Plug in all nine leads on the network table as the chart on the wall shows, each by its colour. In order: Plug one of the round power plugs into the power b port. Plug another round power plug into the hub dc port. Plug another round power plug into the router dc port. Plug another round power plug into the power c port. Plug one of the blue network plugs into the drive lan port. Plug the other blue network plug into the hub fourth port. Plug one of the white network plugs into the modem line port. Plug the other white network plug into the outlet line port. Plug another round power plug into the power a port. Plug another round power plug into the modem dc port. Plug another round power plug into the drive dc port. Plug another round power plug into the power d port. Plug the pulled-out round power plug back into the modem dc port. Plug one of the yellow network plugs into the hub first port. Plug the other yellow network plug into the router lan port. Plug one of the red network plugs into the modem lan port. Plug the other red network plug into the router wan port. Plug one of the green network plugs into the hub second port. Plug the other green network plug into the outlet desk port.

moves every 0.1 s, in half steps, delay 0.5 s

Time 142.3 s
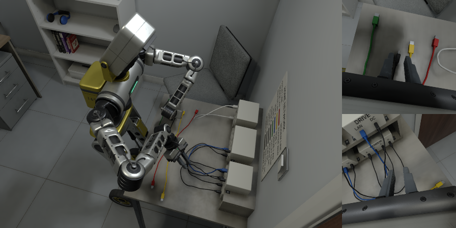C553 R519779386553577464444500417020e465712342 L507811490521577561594500467024e530732509

L502526501500502500500
L500512500
L500504500
L500502500500500500476
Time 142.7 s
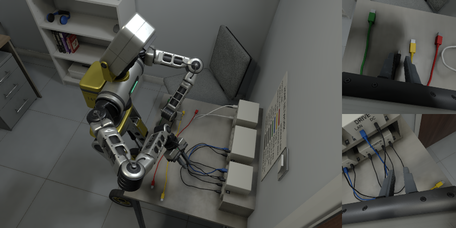C553 R519779386553577464444500417020e465712342 L508818492524577560593500463024e529736508

hold
hold
hold
hold
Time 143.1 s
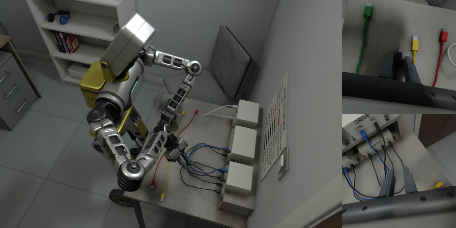C553 R519779386553577464444500417020e465712342 L508821492525576559592500462024e528738508

hold
L505488496498504499500
L508470491498508499500
L512448484500514500500
L518434478502518501500
L529428475502526501500
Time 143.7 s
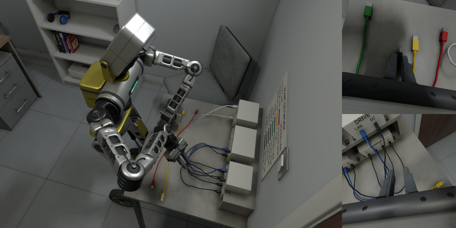C553 R519779386553577464444500417020e465712342 L508821492525576560592500462011e528738507

L536432475500534500500
L540448480500536500500
L541466483500536500500
L542474485501538498500
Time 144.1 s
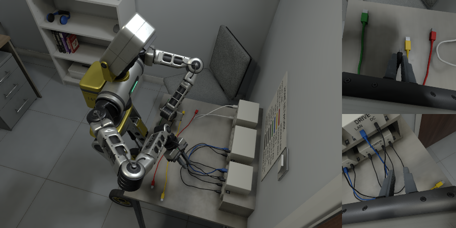C553 R519779386553577464444500417020e465712342 L511811489531577556588500453011e530730507

L542476485501538498500
L540476487500536500500
L540476487500536500500
L542476485500538500500
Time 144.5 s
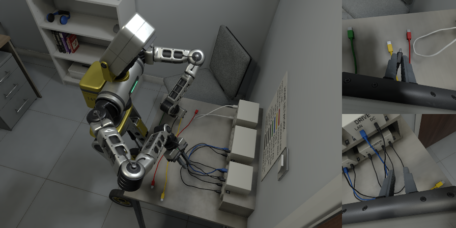C553 R519779386553577464444500417020e465712342 L519800484544577546573500431011e531718508

L540476484500538500500
L540476484500536500500e495476546
L539476486500536500500e494488557
L543476484498536499500e491496565
